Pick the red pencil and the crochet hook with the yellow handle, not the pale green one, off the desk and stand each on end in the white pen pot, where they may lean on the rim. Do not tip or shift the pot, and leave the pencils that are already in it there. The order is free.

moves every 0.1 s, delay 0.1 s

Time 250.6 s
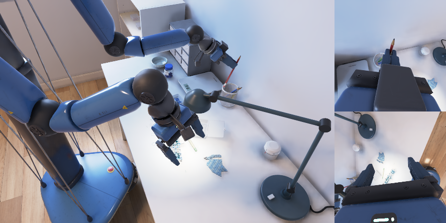C546 R514634344540592498432528433094e419615355 L576649467581558496494501400006e449621463

L522498504507505493500
L510500502
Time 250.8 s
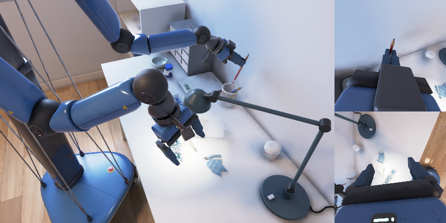C546 R514634344540592497432528433094e419615355 L584648468585553496489510401006e455619464

L503499500
hold
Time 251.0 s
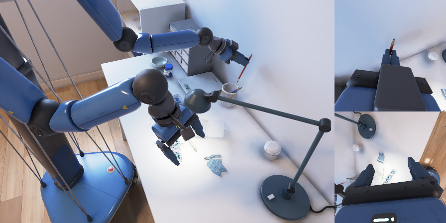C546 R514634344540592498432528433094e419615355 L587648469586550495487513402006e457617465

hold
L499500500
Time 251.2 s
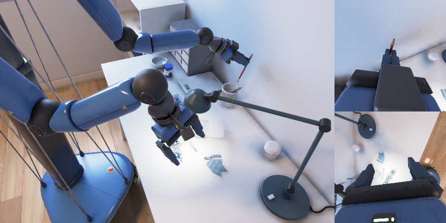C546 R514634344540592498432528433094e419615355 L587648469586550496487513402006e457617464

hold
L499505502500501500500
L499513504499503500500
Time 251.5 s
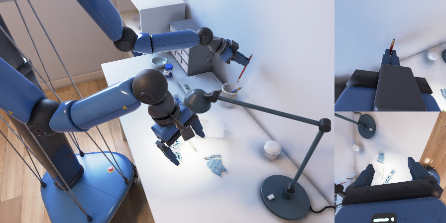C546 R514634344540592498432528433094e419615355 L587648469586550495487513402006e457617464

L499521505499504500500
L498526505499503500500
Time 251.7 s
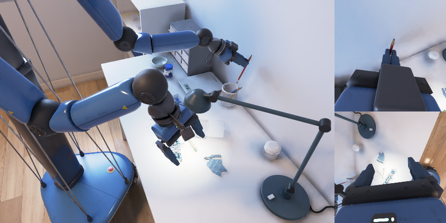C546 R514634344540592498432528433094e419615355 L587651470586551493485513402006e457617465

L496530506
L496530505
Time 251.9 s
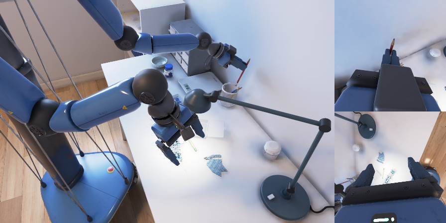C546 R514634344540592498432528433094e419615355 L587657471586551491483512402006e457617466

L496530504
L495530504
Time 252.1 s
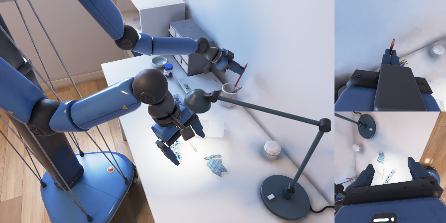C546 R514634344540592498432528433094e419615355 L586664472586550491483512402006e458617467

L495528504
L496525504
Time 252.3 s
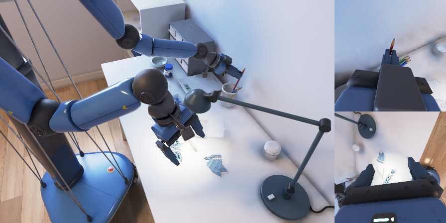C546 R514634344540592498432528433094e419615355 L585669472586550491482512402006e459616467

L497519503
L498513502
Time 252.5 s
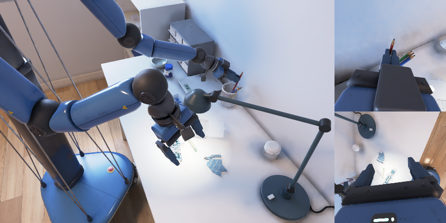C546 R514634344540592498432528433094e419615355 L584676474586550491483512402006e461615468

L499507502500500500516
hold
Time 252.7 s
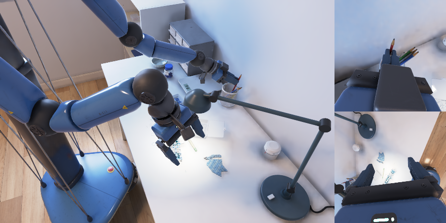C546 R514634344540592498432528433094e419615355 L583680474586550491483512402006e462614468

hold
hold
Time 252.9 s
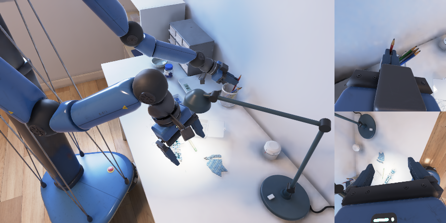C546 R514634344540592498432528433094e419615355 L583680474586550491483512402006e463614469

hold
hold
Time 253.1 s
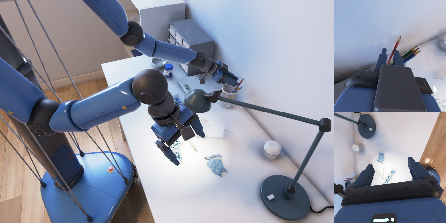C546 R514634344540592498432528433094e419615355 L583680474586550491483512402022e463614469

hold
hold
L495495499500500501500
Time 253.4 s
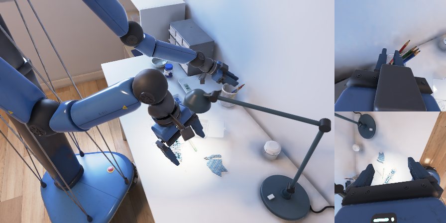C546 R514634344540592498432528433094e419615355 L583680474586550491483512402022e463614469

L489490499
L480481501
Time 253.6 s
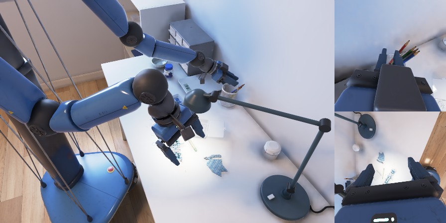C546 R514634344540592498432528433094e419615355 L583679474586551491482511402022e461615468

L472473503500500500528
L467469504
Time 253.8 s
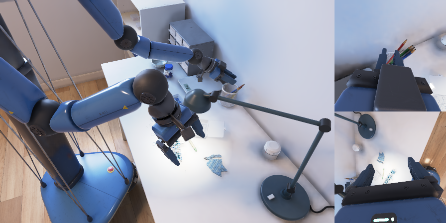C546 R514634344540592498431528433094e419615355 L579676474585551491482511402022e454619467

L466468504
L473473503
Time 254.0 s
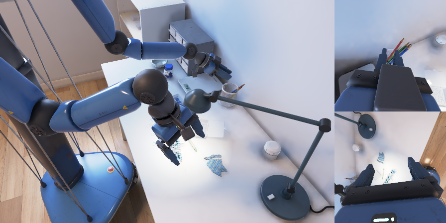C546 R514634344540592498432528433094e419615355 L573671475585552491482511402022e444623466

L482481501
L491491501
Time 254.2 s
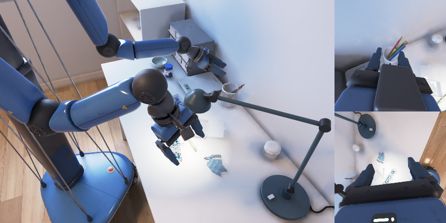C546 R514634344540592498432528433094e419615355 L566664476585552491483511402049e437625465

hold
hold
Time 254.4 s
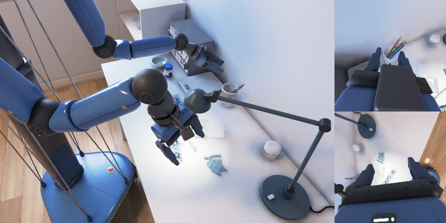C546 R514634344540592498432528433094e419615355 L562660476585551491483511402050e434626465

hold
hold
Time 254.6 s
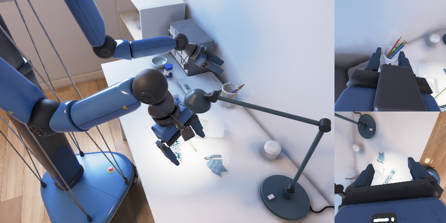C546 R514634344540592498432528433094e419615355 L563660476585551491482511402050e434626465

hold
hold
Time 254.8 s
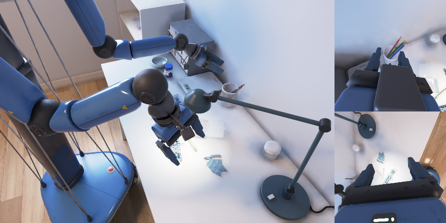C546 R514634344540592498432528433094e419615355 L563660476585551491482511402050e435626465

hold
hold
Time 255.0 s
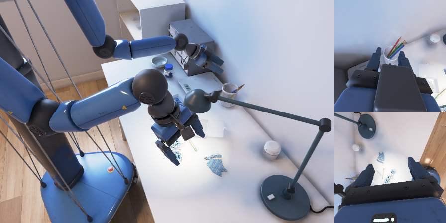C546 R514634344540592498432528433094e419615355 L563660476585551491482511402050e435626465

hold
hold
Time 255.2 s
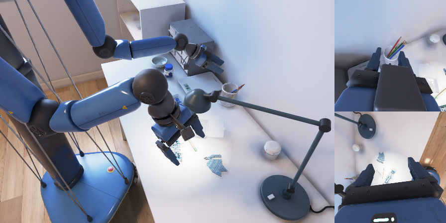C546 R514634344540592498432528433094e419615355 L563660476585551491482511402050e435626465

hold
hold
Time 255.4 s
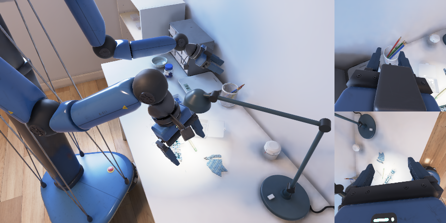C546 R514634344540592498432528433094e419615355 L563660476585551491482511402050e435626465

hold
hold
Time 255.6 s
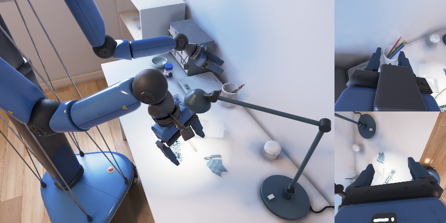C546 R514634344540592498432528433094e419615355 L563660476585551491482511402050e435626465

done
